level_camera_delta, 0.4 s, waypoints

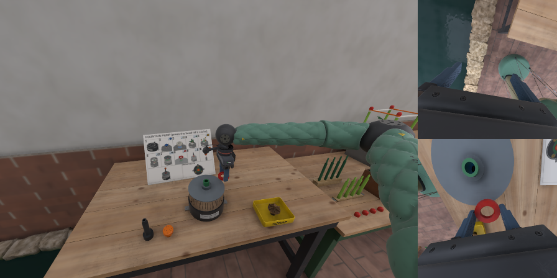R 72 458 553, 0 100 0, -20 0 98, 53. L -633 294 106, 0 100 0, 98 0 21, 110. Base. Camera 637, 0 44 90, 100 0 0

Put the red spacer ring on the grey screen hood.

R424481475500499500490 L500500500500500500500 B500500500
